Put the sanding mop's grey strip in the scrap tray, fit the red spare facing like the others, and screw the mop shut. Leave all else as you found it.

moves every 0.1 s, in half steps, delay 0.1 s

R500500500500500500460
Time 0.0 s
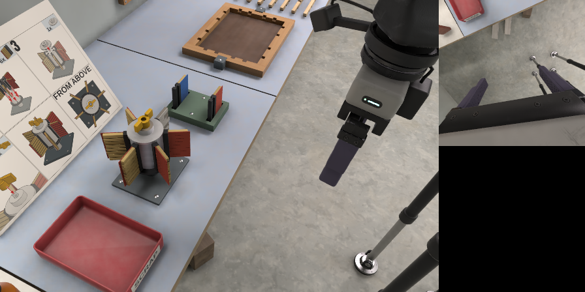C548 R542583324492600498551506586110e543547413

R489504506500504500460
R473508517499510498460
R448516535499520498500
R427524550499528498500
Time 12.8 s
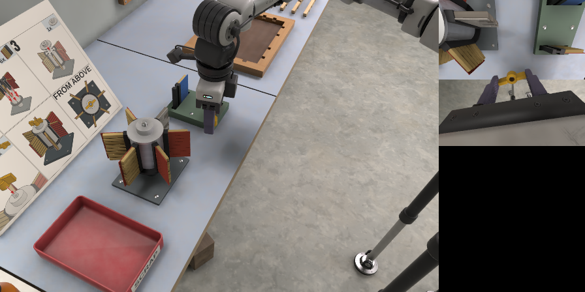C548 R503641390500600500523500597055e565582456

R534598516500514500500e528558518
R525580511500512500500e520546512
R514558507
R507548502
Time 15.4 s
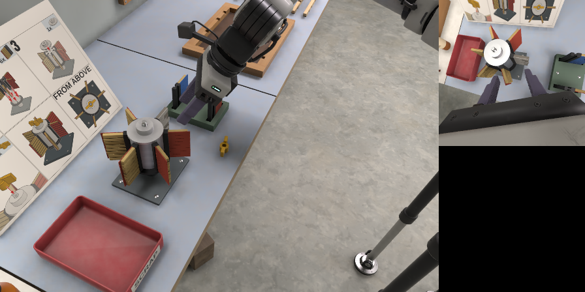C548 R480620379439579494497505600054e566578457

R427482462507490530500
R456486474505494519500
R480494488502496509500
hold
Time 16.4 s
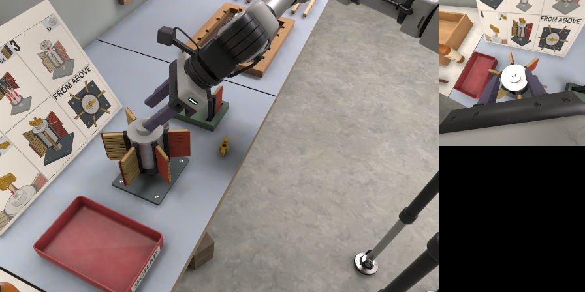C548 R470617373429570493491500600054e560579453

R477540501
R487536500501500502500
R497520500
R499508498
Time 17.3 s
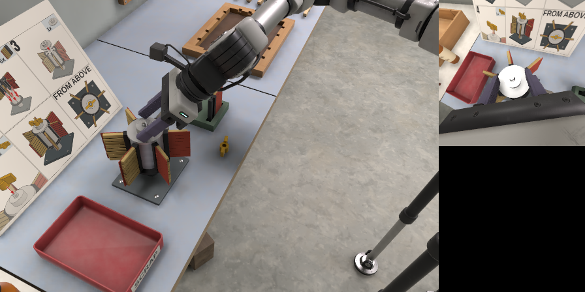C548 R466624373428570494491500600054e559583451

hold
hold
hold
hold
hold
R500500500500500500490
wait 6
R500470500
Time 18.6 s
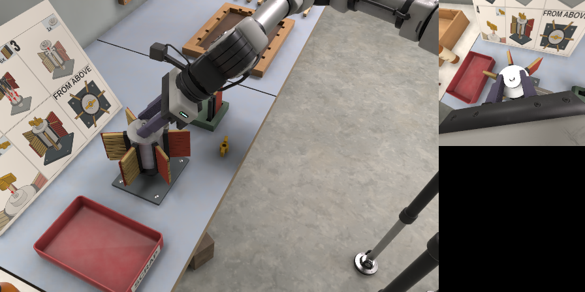C548 R466624373428570494491500600033e559583451

R502442499
R512436483
R527454460
R543480433e478478477
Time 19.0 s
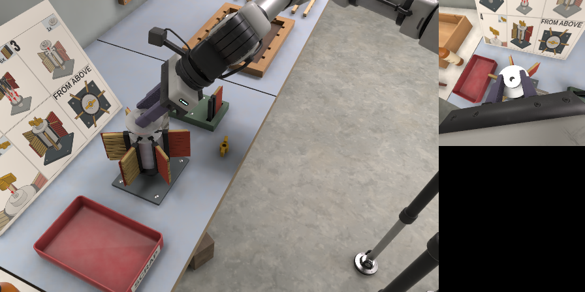C548 R466616372429570494491500600033e559579451

R555498416500498500500
R563514407500496500500
R561526408
R553552420500496500500
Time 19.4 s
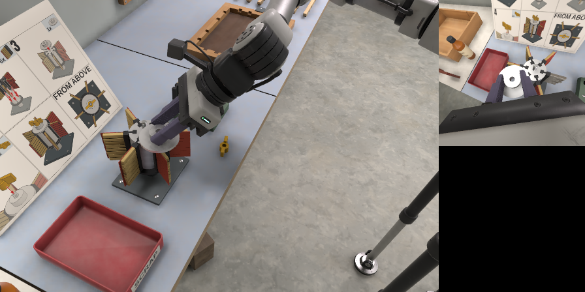C548 R477614357429570493490500599033e553576445

R541576437
R525598464500496500500
R510608487499496498500e496552493
R498614501499496498500
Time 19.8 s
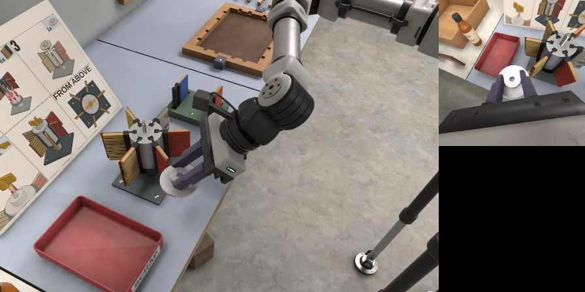C548 R485628344429569491488500599033e547583437

R496610508
R498592507500498500500
R499572506
R500554503
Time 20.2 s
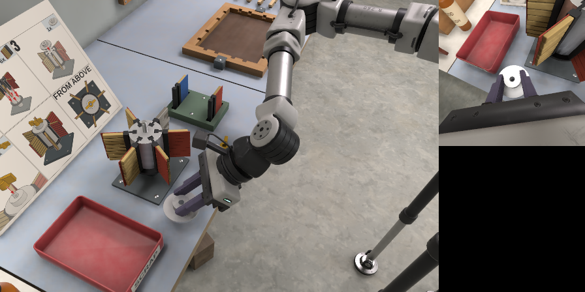C548 R485650344429570490486500599033e548595437

R498540501e501516494
R498522501
R500508500
hold
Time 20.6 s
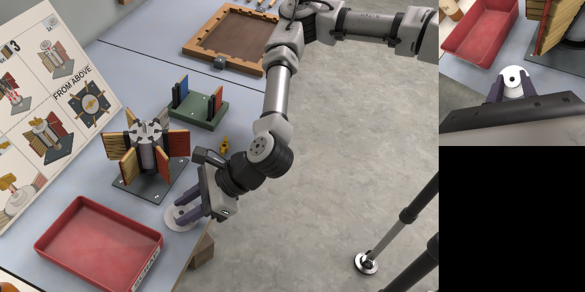C548 R484658345429570490486500599033e549599436

hold
R500502500500500500519
hold
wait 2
R500500500
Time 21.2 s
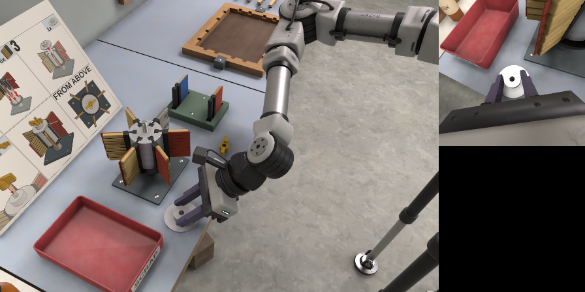C548 R484659345429570490485500599043e549599436

hold
R500494500
R502470499
R502440496502498499478
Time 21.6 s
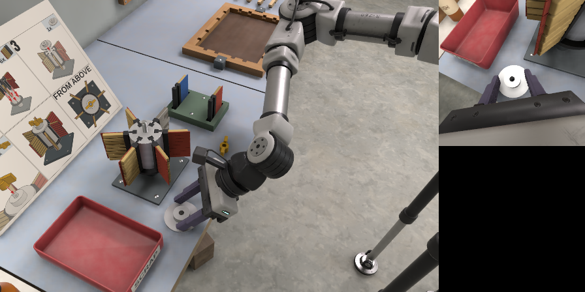C548 R484657345429570490486500599052e549598437

R504410492505494496500
R504390489509492492500e486418496
R507382489512490490500e486406493
R503384495514488486500
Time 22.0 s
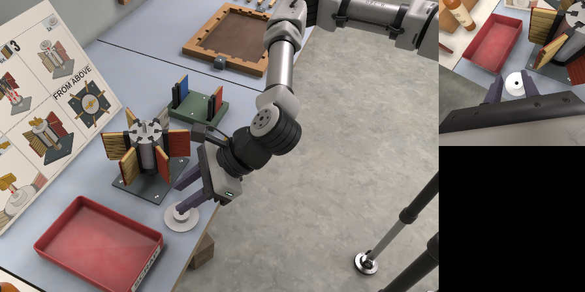C548 R485639343432572490481496598032e547589437

R495398522522478479500
R484416552530466470500
R475450586535454461500
R470482602536448455500e522470523
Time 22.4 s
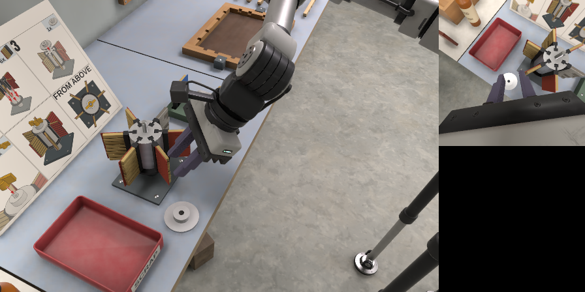C548 R484620349446584492462485591030e548571438

R468508612531444453500
R467516613527442454500
R468518612521442457500
R472516604517446458500
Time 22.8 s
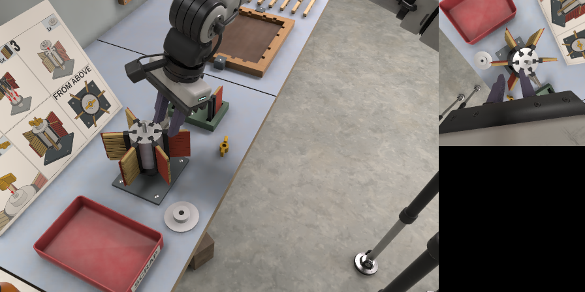C548 R477621374482598497422488562030e551567441

R478512580510458465500
R485508554506470476500
R493504526502484490500
hold
